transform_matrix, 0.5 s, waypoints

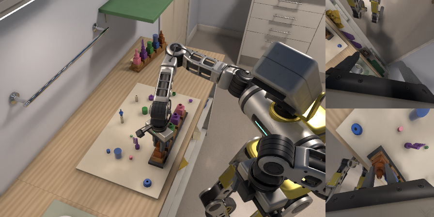R 391 -222 909, 0 0 -100, 41 -91 0, 28. L 329 234 1203, 0 0 -100, 0 100 0, 110. Base. Camera 640 445 1837, -26 -66 -70, -94 35 1
right matrix: 0.910 0.415 -0.003 0.391 0.415 -0.910 0.000 -0.222 -0.002 -0.001 -1.000 0.909; gripper: 0.028
left matrix: -1.000 0.000 0.000 0.329 0.000 1.000 -0.001 0.234 0.000 -0.001 -1.000 1.203; gripper: 0.110
base: 0.000 0.000 0.000

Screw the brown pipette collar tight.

right matrix: 0.796 -0.606 -0.004 0.391 -0.606 -0.796 -0.002 -0.222 -0.002 0.004 -1.000 0.908; gripper: 0.022
left matrix: -1.000 0.000 0.000 0.329 0.000 1.000 -0.001 0.234 0.000 -0.001 -1.000 1.204
